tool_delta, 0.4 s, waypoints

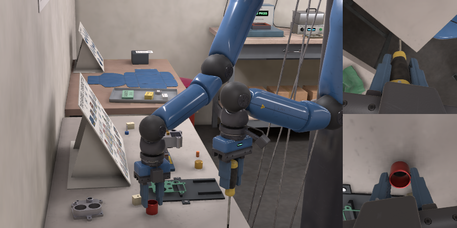R -42 709 1425, 0 100 0, -92 0 -39, 35. L 162 569 1262, 0 100 0, 79 0 61, 29. Base. Camera 746, 1 30 96, 100 -2 0

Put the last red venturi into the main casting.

R501500498500500500496 L500500500500500500471 B500500500
